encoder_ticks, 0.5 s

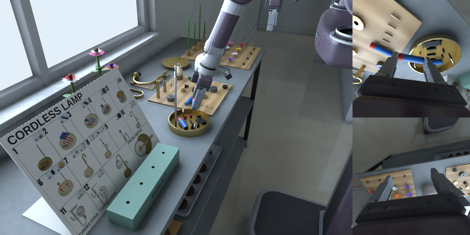R joints 39 26 29 102 0 23 -39, 340 -413 1054, 0 0 -100, 0 100 0, 94. L joints -14 59 41 59 -48 12 83, 518 108 869, 24 10 -96, -38 93 0, 64. Torso joints 884. Base. Camera 185 1018 1421, 35 -76 -55, -91 -42 0
2490,2339,2379,3209,2049,2312,1605,94,1887,2721,2518,2718,1503,2185,2990,64,884,0,0,2048

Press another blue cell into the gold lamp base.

2491,2340,2379,3208,2049,2312,1604,94,1967,2713,2581,2650,1521,2250,3140,60,884,0,0,2048
